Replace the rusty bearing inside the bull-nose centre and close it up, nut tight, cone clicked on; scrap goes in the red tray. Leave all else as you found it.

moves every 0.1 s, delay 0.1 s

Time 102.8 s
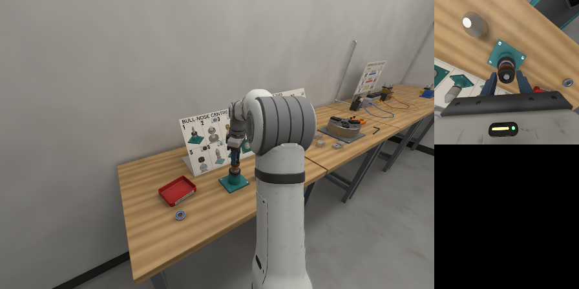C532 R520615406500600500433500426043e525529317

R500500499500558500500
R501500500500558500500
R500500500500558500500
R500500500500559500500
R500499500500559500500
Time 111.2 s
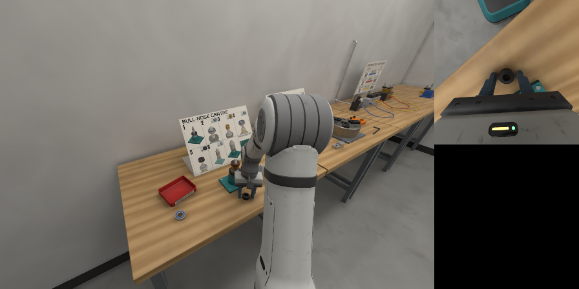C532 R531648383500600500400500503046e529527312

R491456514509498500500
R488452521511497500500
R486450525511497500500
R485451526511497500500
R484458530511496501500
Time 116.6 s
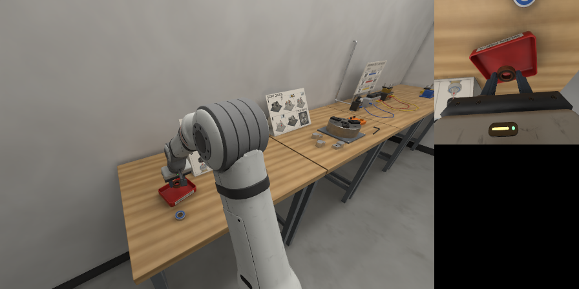C532 R453637391483595528415500447041e504529309

R498521496
R499519498
R500515499
R501509500
R500504500
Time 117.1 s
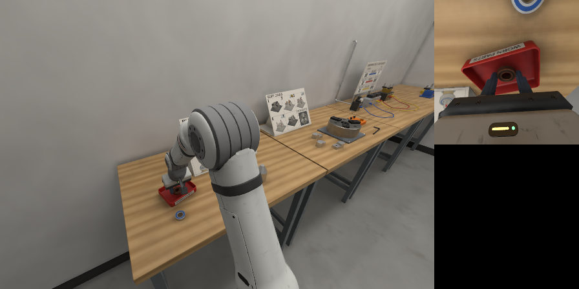C532 R453646390483595528415500447041e501531313

hold
hold
R500501500500500500515
R500501500500500500513
hold
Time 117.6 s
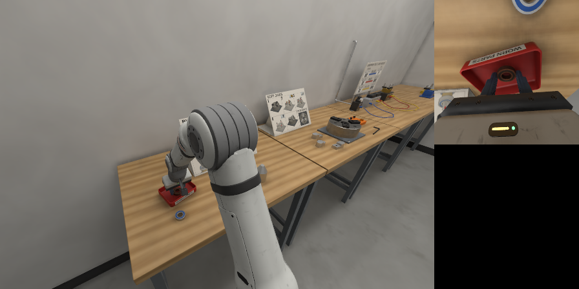C532 R453647390483595528415500447049e501531313

hold
hold
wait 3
R503488495
R506477489
R509470479500499500500
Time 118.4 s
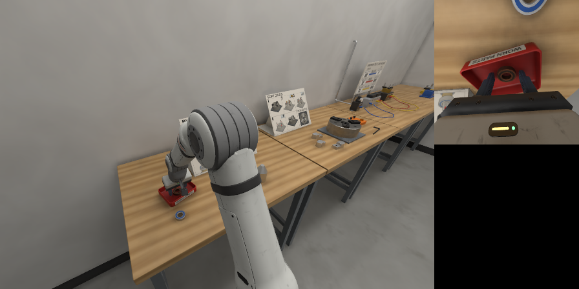C532 R454643388483594528415500447054e503529309

R511471471499498500512
R513480463499498500500
R515491458499498499500
R513503456499497499500
R511510458499496499500
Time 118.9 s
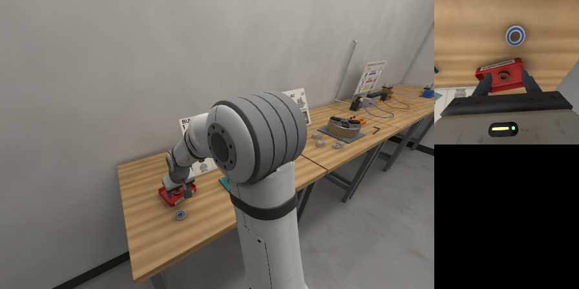C532 R460633371482595527417500444066e513521292

R510512465499497500500
R508510474499498500500
R504506486
R501502495
hold
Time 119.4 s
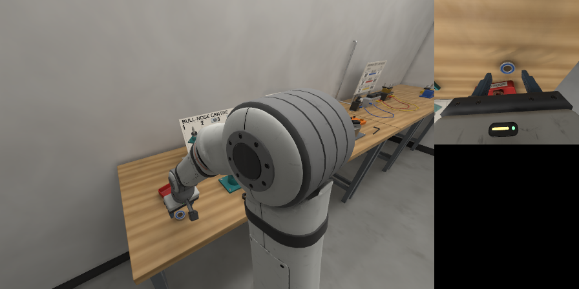C532 R464638357481595525419500441066e515520287

hold
R497510503500499500490
R495519505
R495521505
R497516503
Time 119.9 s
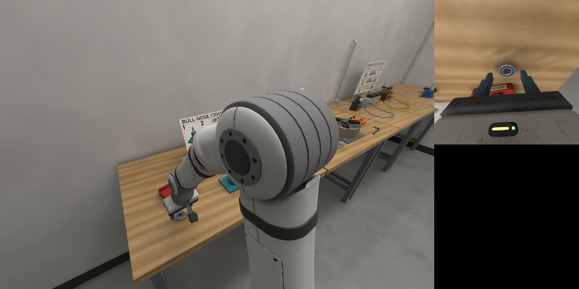C532 R463643358481595524420500440056e512521292

R498509502
R498505502
hold
hold
R501499499500500500460
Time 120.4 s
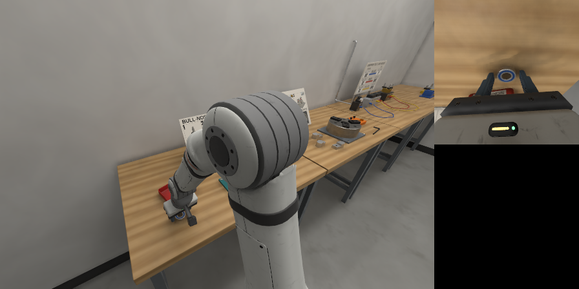C532 R462647359481595525420500440056e510522295

R501500499500500500460
R500500500500500500460
R500500500500500500460
R500500500500500500460
R500500500500500500490
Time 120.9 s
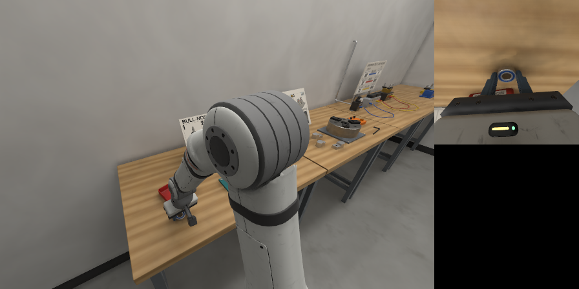C532 R462647359481595525420500440040e510522294

R500500500500500500490
R500500500500500500490
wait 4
R503490502500501500500
R507479506500503500500
R515473513500505500500
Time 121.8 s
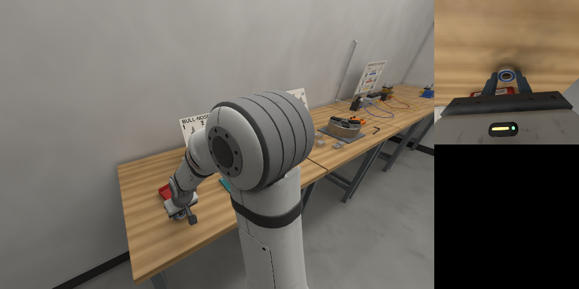C532 R464642361482595525418500442040e512521292

R522474519500507500500
R527477523500509500500
R528480523500509499500
R523484519500508499500
R517489514500506500500
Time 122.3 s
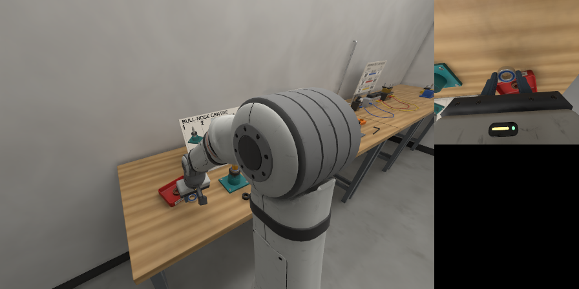C532 R477631371486595527411499455040e518520289

R510494508501503500500
hold
hold
hold
R510493509500504500500
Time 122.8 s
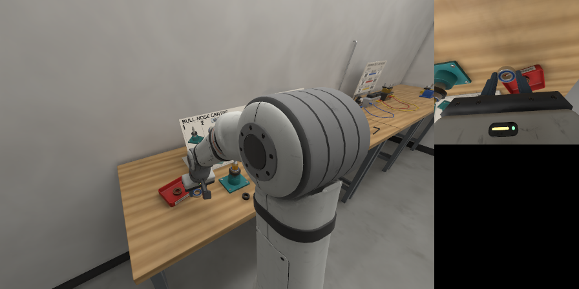C532 R479630373486595528410500457040e519520288

R522486518500507500500
R532480526500510500500
R536478530500511500500
R538476532500511500500
R539476532500511499500
